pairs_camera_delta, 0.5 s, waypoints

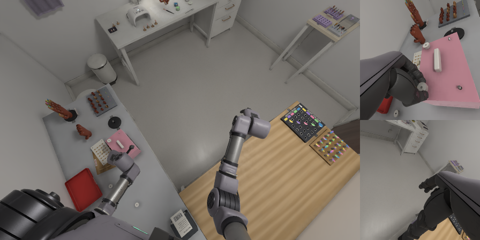R 337 7 788, 0 36 93, 38 -86 33, 96, tips 15 -12 123, 26 105 124, 5 106 125, -16 106 122, -40 102 103. L -367 227 895, 1 35 94, 95 30 -12, 16, tips 14 -28 125, 21 -59 126, 5 -60 125, -12 -42 56, -28 -39 51. Base. Camera 1052, 0 -36 -93

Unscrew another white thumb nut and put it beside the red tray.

R: position x=+0 y=+0 z=+0 rotation rx=-0.1 ry=+0.0 rz=+0.0 | L: position x=+0 y=+3 z=-1 rotation rx=-0.8 ry=-20.8 rz=-52.8 grip=-14 thumb thumb_x=+2 thumb_y=-14 thumb_z=-4 index index_x=-1 index_y=+9 index_z=-3 middle middle_x=+0 middle_y=+5 middle_z=-2 ring ring_x=+0 ring_y=-1 ring_z=-1 little little_x=+0 little_y=-1 little_z=-1 | base forward=+0 left=+0 turn_left=+0.0
